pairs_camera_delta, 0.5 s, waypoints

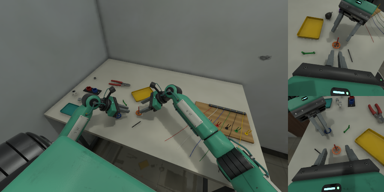R -8 64 737, -75 39 52, 12 -70 70, 62. L -100 80 718, 71 26 65, 36 65 -66, 14. Camera 1448, 0 -71 -70

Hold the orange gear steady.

R: position x=-21 y=+34 z=+34 rotation rx=-0.1 ry=+0.3 rz=+0.3 | L: position x=+0 y=+0 z=+0
